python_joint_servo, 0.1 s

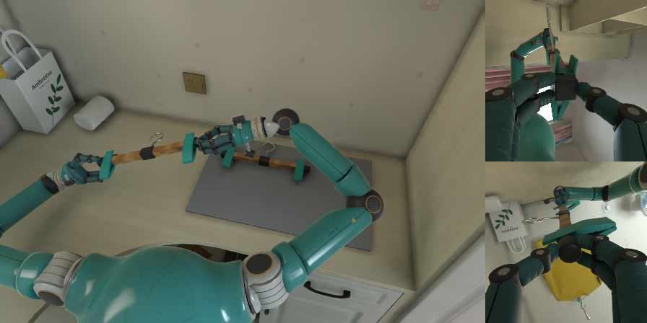R joints 105 83 -34 112 147 -54 -114, 445 -54 321, -5 95 -30, -98 1 21, 14, tips 0 -14 145, 12 16 146, -12 18 146. L joints 27 87 -3 103 25 76 -109, 439 272 213, 1 -88 48, 2 48 88, 20, tips 0 19 145, 12 -19 146, -12 -19 146. Torso joints 270. Base. Camera -222 -209 987, 67 5 -74, 6 -100 -1
right.servo_j([1.834, 1.442, -0.597, 1.953, 2.565, -0.951, -1.987])
right.gripper.move(0.014)
right.move_thumb(0.000, -0.014, 0.145)
right.move_index(0.012, 0.016, 0.146)
right.move_middle(-0.012, 0.018, 0.146)
left.servo_j([0.471, 1.522, -0.059, 1.801, 0.436, 1.328, -1.895])
left.gripper.move(0.020)
left.move_thumb(0.000, 0.019, 0.145)
left.move_index(0.012, -0.019, 0.146)
left.move_middle(-0.012, -0.019, 0.146)
torso.move(0.270)
base.move(0.000, 0.000, 0.000)

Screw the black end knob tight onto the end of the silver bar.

right.servo_j([1.815, 1.461, -0.599, 1.977, 2.591, -0.912, -1.516])
right.gripper.move(0.000)
right.move_thumb(0.000, 0.003, 0.137)
right.move_index(0.012, 0.001, 0.140)
right.move_middle(-0.012, 0.003, 0.140)
left.servo_j([0.473, 1.521, -0.060, 1.807, 0.446, 1.326, -1.902])
left.gripper.move(0.005)
left.move_thumb(0.000, -0.007, 0.132)
left.move_index(0.012, 0.001, 0.139)
left.move_middle(-0.012, -0.002, 0.141)
torso.move(0.269)
